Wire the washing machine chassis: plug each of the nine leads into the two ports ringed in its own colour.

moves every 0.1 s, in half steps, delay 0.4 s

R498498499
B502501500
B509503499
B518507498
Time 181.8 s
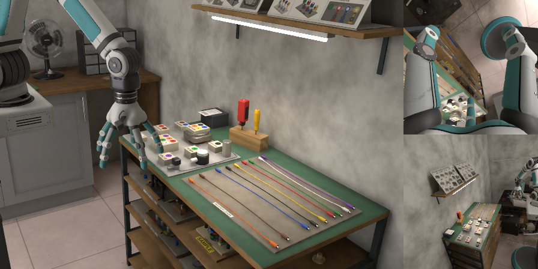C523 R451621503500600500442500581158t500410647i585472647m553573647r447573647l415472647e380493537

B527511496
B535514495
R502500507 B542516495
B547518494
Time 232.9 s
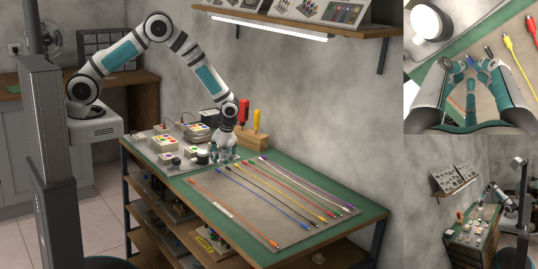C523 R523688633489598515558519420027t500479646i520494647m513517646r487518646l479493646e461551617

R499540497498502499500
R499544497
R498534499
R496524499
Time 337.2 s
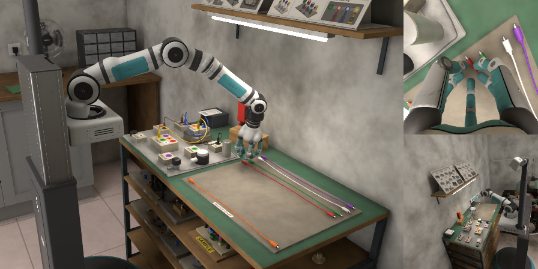C523 R552691654490598515556518419027t500479646i521494647m513518647r487518647l479493647e474576627

R498504499
R495502503
R494502505
R494502506t500499501
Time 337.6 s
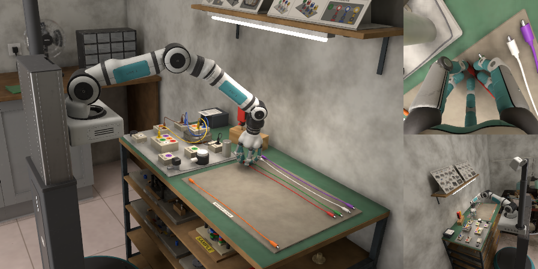C523 R553698654489598515555519419027t500479646i521494647m513518647r487518647l479493647e476581628

R494502505
R495500503t500498502
R496500501
Rt500497502
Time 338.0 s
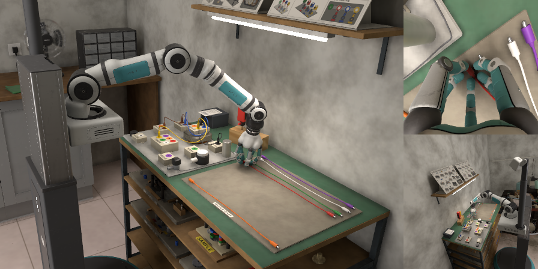C523 R552699654489598515555519419027t500480646i521494647m513518647r487518647l479493647e476581628

Rt500497501
hold
Rt500501500i498500500m499499500r501499500l502501500
Rt500502499i495501500m497496500r503496500l505502500
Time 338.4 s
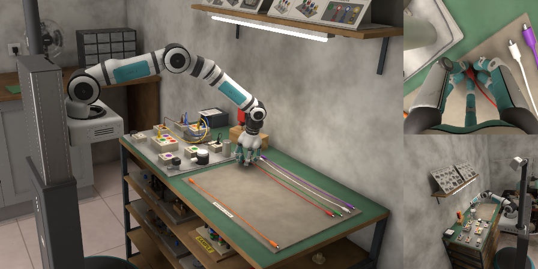C523 R552699655489598515555519419027t500480646i521494647m513518647r487518647l479493647e475581628

R496498501i494501500m497496500l506502500
R494498505i494502500m497496500r503495500l506502500
R494498505i494502500m497495500r500499500l506502500
R495498503i494502499m500499499l506502499
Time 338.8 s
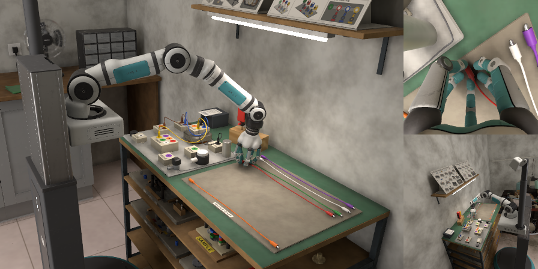C523 R552699655489598515555519419028t500477648i521494647m513517647r487518647l479493647e475581628

R497498503i494502499m500500499r500500499l507502499
R497496501i494502499l506502499
R498494499i495502500l501500500
R498492499t500505498i494502497m496495497r504495497l507502496
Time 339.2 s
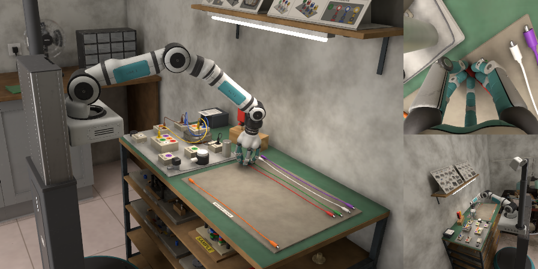C523 R551699656489598515555519419022t500478647i514495647m510514647r490514647l485495647e475580629

R498490499t500506497i492502495m494493496r505493496l509503494
R498488499l509503495
R498486499t500503498i495502496m496495497r503495497
R498480499t500503499i495502496m497495497r503495497l507503496
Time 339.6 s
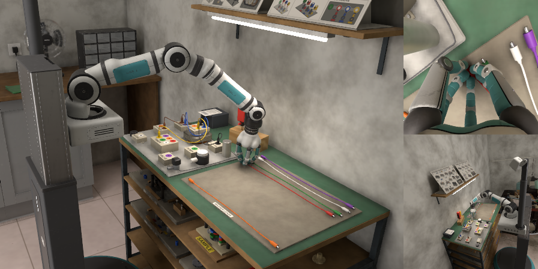C523 R551699656489598515555519419022t500478647i510497647m511514647r489515647l489497648e475580629

R498472499t500498502i500500501m501501502r499501502l500500501
R498464499t500500503i498501504m500499502r500500502l503501504
R498458499t500501502r500499502l504502503
R498470499t500504501i496502502m498496501r502497501
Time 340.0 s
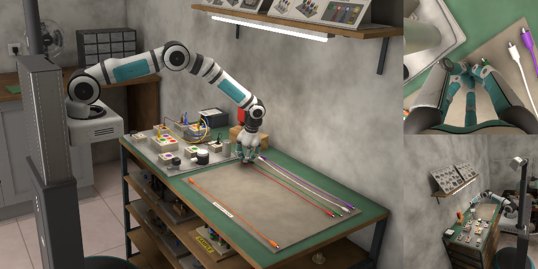C523 R551697656489598515555519419012t500484644i506498645m507510645r493511644l493498645e475579629

R498486499t500505500m497495500r503496500
Rt500506499m496494499r503495499
Rt500506499m495492500r504494499
R499498497t500507499r505493501
